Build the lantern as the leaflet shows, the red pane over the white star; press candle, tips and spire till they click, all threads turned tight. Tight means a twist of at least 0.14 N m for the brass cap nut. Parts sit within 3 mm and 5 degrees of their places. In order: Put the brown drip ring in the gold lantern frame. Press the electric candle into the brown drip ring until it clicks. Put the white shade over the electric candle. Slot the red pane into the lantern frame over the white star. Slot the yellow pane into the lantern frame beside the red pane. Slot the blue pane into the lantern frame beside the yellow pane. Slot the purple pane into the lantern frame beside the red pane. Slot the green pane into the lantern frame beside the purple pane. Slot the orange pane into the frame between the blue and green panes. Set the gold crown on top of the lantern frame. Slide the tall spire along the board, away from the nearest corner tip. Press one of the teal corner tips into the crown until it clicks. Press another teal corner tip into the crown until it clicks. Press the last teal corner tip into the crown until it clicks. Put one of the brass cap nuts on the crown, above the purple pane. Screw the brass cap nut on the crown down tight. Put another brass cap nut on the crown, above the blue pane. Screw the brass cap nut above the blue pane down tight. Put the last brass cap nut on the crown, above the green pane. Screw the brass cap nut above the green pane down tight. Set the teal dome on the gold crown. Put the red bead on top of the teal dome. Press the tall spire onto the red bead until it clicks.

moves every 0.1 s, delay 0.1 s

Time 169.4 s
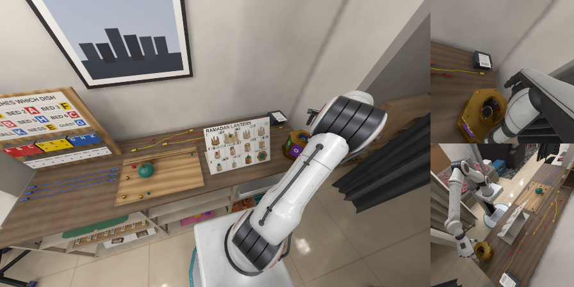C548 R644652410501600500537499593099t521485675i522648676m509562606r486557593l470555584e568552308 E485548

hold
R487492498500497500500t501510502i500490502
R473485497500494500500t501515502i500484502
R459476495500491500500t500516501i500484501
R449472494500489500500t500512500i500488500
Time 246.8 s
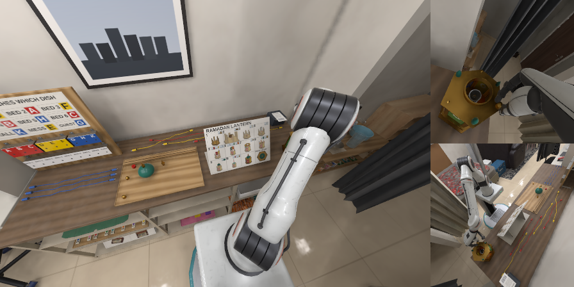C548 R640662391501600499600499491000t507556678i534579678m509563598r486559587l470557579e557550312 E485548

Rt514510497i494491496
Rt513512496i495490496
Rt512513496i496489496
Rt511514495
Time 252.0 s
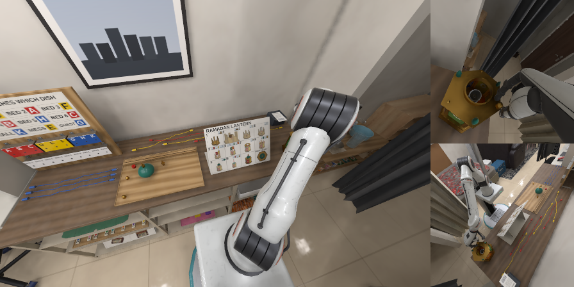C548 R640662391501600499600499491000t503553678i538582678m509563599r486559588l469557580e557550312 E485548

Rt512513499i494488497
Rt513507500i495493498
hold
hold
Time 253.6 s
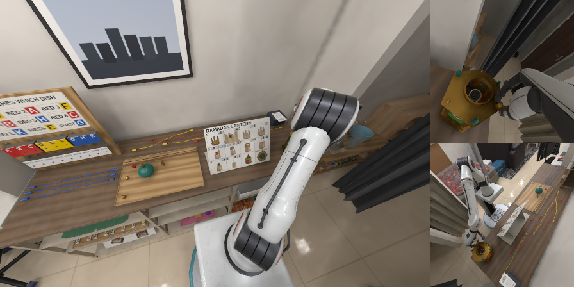C548 R640662391501600499600499491000t506554677i536581677m509563599r486559588l469557580e557550312 E485548

Rt510493500i490507500
Rt512494500i490505500
Rt499501500i501499500
Rt504498500i496499500m500499505r500500503l500499502
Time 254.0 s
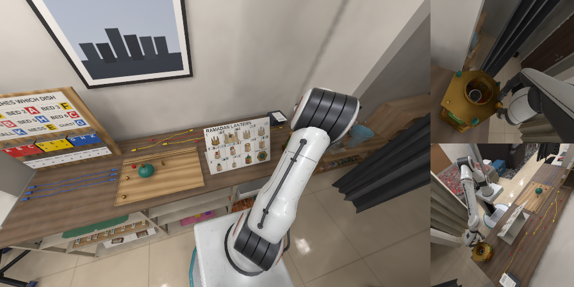C548 R640662391501600499600499491008t515547677i527589678m509563599r486559588l469557580e557550312 E485548

Rt506497499i495500500m499499506r499500503l501498504
Rt508497499i495500500m499499505r499500503
Rt503496500i498503500r500500503
Ri498502500r500499502l500500501
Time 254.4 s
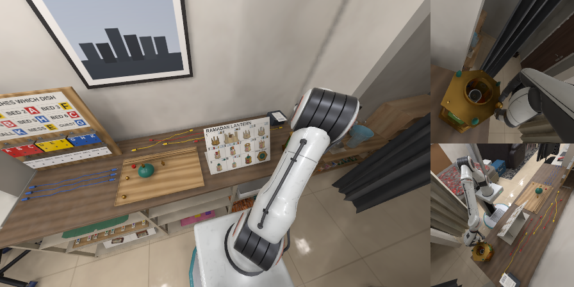C548 R640662391501600499600499491009t521545676i523589678m509562604r486558591l470555583e557550312 E485548

Rr500499502
Ri499501500
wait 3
Ri500501500
R499493499
R499485499m499500500
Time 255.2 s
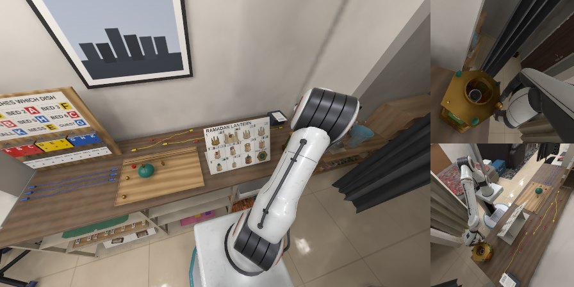C548 R640662391501600499600499491013t521542677i522591678m509562605r486557594l469555584e557550312 E485548

R499480499500502500500i501500500
R498479499500504500500
R498484499501505500500
R498489499501506500500
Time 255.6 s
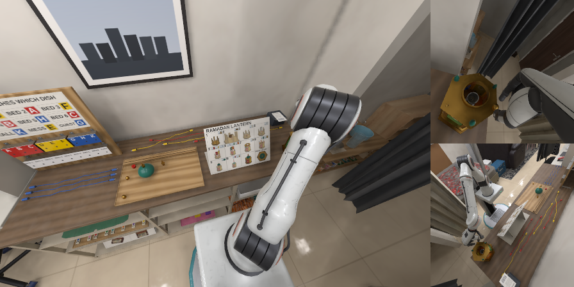C548 R640655391501600500599499488013t521542677i523590678m508562605r486557594l469555584e556548311 E485548

R499495499i500501500m499500500
hold
hold
Ri500501500
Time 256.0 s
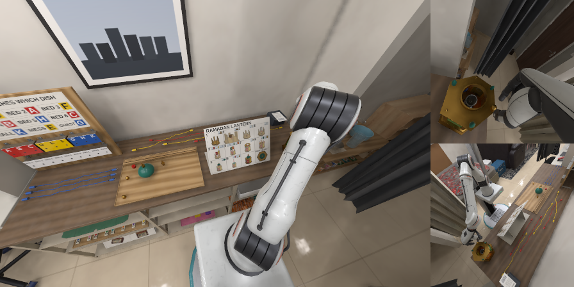C548 R640652391501600500598499483013t521542677i524590678m507562606r486557594l469555584e555548311 E485548

R499499499500501500500i501501500m498499500
Rt500496500i501506501m498499502
Rt500482503i502522504m498499518
Rt500463503i504535504m498519550
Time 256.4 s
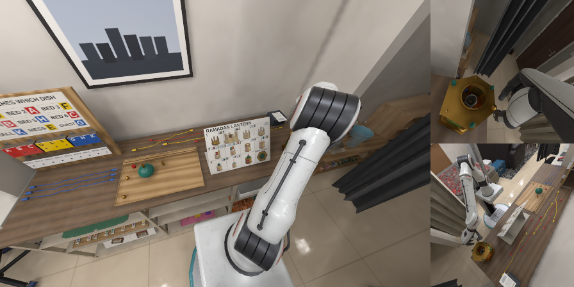C548 R640652391501600500598499482017t521539677i525594679m505561608r486557594l469555584e556548311 E485548

Rt501456500i509544499m500563565
Rt501464495m499577546
Rt500479495i506519495m500556516
Rm502530501
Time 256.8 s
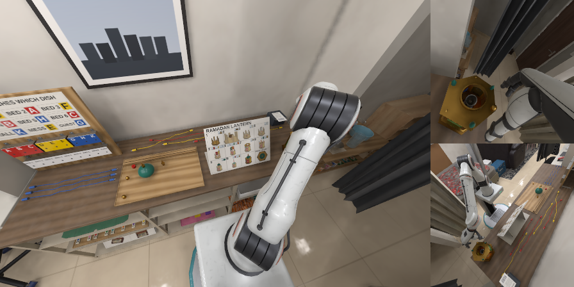C548 R640652391501600500598499482125t522490677i534642679m505630678r486557594l469555584e556548311 E485548

Ri501506498m502513500
Ri500506498
Rt500506502i499503499m502499500
Rt500512502i499495500m501492500
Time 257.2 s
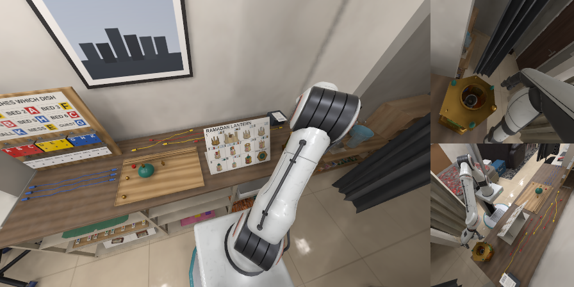C548 R640652391501600500598499482136t521484675i535645678m507649678r486557594l469555584e556548311 E485548

Rt500515501i500490500m501489500
Rt500511500i500494499m500488500
Rt500509500i499497498m501488500
Rt500511500i499495499m501488500
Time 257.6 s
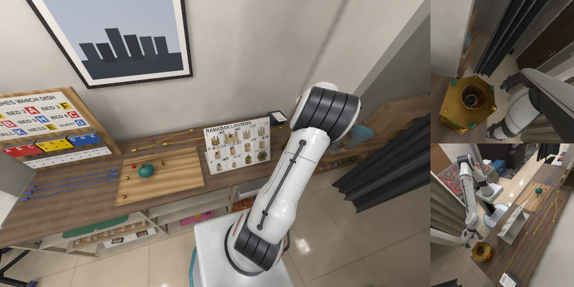C548 R640652391501600500598499482112t521501677i534634679m508635678r486557594l469555584e556548311 E485548

Rt500511500i500490500m501488500
Rt500509500i500490500m500488500
Rt500509500i500490500m500488500
Rt500508500i500490500m500488500
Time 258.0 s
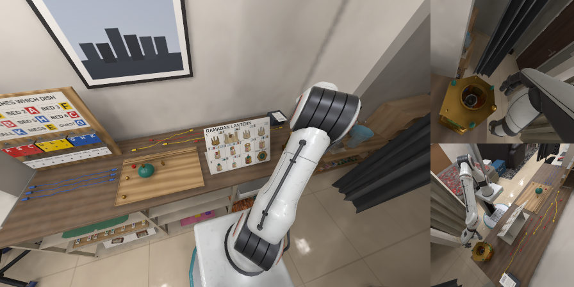C548 R640652391501600500598499482086t521514677i534624678m509619678r486557594l469555584e556548311 E485548

Rt500508500i500490500m500488500
Rt500509500i500489500m500488500
Rt500509500i500488500m500488500
Rt500510500i500487500m500487500
